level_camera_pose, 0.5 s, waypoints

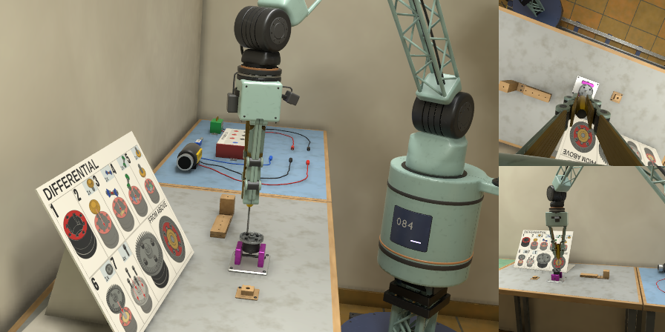R 33 420 1273, 0 100 0, 11 0 -99, 21. Base. Camera 584, 2 28 96, 100 -7 0
R508605568500600500511500401021 B500500500

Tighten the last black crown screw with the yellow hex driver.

R508605568500600500447500415000
